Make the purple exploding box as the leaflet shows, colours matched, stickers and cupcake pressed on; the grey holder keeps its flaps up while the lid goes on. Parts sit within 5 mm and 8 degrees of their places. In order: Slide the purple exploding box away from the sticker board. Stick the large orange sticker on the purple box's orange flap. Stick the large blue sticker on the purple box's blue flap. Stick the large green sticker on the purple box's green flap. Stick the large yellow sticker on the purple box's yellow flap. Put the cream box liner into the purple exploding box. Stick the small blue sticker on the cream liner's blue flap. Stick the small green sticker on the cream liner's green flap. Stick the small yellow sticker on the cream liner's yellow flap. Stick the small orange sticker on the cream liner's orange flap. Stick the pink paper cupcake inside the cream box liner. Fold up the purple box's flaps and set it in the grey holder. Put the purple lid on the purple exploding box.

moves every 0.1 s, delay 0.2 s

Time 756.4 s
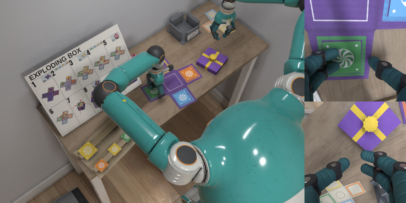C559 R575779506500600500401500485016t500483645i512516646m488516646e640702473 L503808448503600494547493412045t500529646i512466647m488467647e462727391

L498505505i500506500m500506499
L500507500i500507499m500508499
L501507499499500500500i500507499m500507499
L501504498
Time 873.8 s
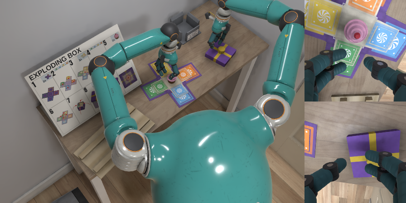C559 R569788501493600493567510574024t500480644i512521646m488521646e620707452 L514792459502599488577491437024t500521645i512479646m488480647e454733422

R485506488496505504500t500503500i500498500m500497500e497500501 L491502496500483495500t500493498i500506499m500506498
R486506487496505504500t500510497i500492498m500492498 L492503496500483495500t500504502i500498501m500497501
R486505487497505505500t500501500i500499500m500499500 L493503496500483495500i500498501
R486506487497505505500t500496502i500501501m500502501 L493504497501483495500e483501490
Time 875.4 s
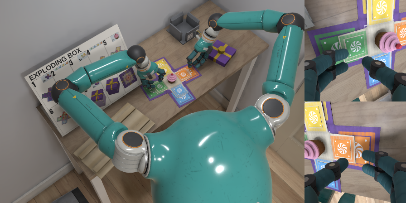C559 R544799479466592480578539548020t500481645i512518646m488518647e620712454 L502799454534593514587463534020t500519645i512482646m488482646e423740402

R496502497 L498501499501494498500
R500501499
hold
hold
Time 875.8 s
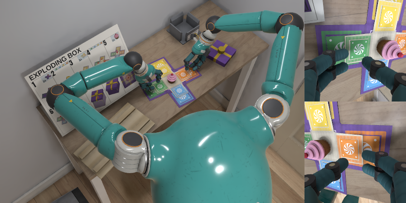C559 R541799477465591479578541547020t500481645i512518646m488518647e618712454 L501799453535591521578459547020t500519645i512482646m488482646e420741398

hold
R498504501500501500500 L500506500
R496509502 L500512500e502504501
R496511502 L500515501e502505501
R496510502501501500500 L500514501e502506501
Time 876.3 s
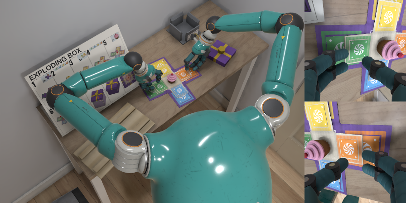C559 R541800477465591479579541547020t500481645i512518646m488518647e618713454 L501800453535591521578459547020t500519645i512482646m488482646e420742397

R498508501 L500511500e501505500
R499507500 L500507500
R500505500 L500505500
R499504499 L501504500
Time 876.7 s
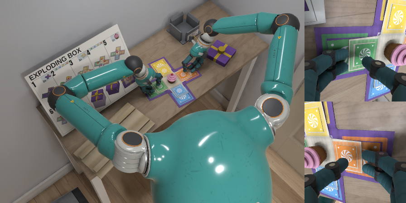C559 R539804478465591480579540546020t500481645i512518646m488518647e616715456 L501806453535591521578459547020t500519645i512482646m488482646e420744398

R498502498 L503503502
R496502497 L505503503m500499501
R495502497 L505502503
R494502497 L505502503i500498501
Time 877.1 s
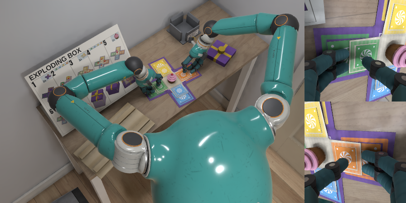C559 R539805478465591480579540546019t500481645i512517646m488517646e616715456 L501807454535591521578459547019t500519645i512483646m488483646e421744398

R495502497 L505502502m500498501
R495502497i500501501m500500501 L505502503i500499501
R496501498 L504501502
R497499498i500499500 L503499501m500501501
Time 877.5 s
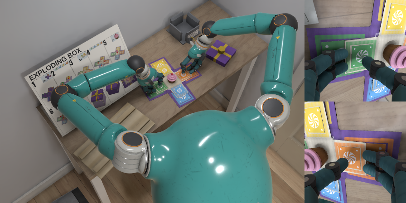C559 R538805477465592481579540546021t500481645i512519646m488519646e614715456 L503807454534592521579460547021t500519645i512481646m488481646e422745400

R497496498498500502500i500498500m500497500 L503496501501500498500i500502500
R497493498i500496500m500496500 L502493501i500503500
R497489498499500503500m500494499 L503490501501500497500i500505499m500504499
R496487498499500503500i500494499 L504487502502500497500i500506499m500505499
